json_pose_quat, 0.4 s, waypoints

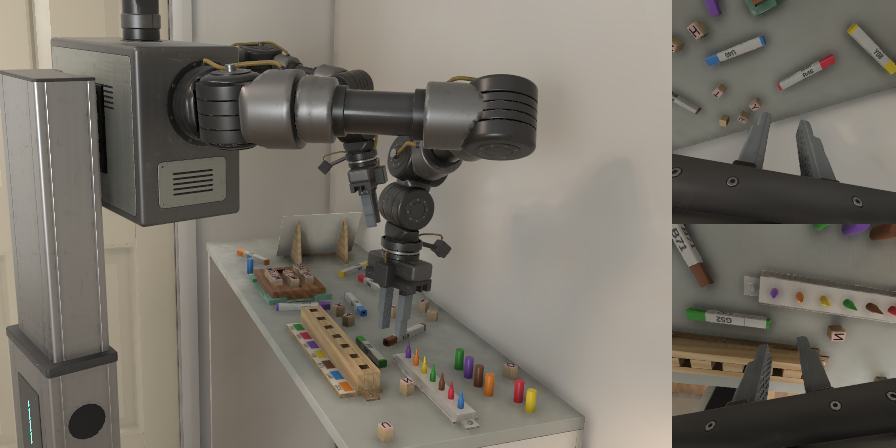R 336 -335 88, -9 0 -100, 5 -100 0, 29. L 572 -8 168, 13 -18 -98, 81 59 0, 29. Base. Camera -524 -1244 597, 60 75 -26, 78 -62 3
{"right": {"position": [0.336, -0.335, 0.088], "rotation": [0.000, -0.999, -0.027, 0.043], "gripper": 0.029}, "left": {"position": [0.572, -0.008, 0.168], "rotation": [0.098, 0.450, 0.886, -0.052], "gripper": 0.029}, "base": [0.000, 0.000, 0.000]}

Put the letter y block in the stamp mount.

{"right": {"position": [0.300, -0.406, 0.050], "rotation": [0.000, -0.996, 0.071, 0.052]}, "left": {"position": [0.582, -0.094, 0.085], "rotation": [0.135, 0.107, 0.985, -0.017]}, "base": [0.000, 0.000, 0.001]}
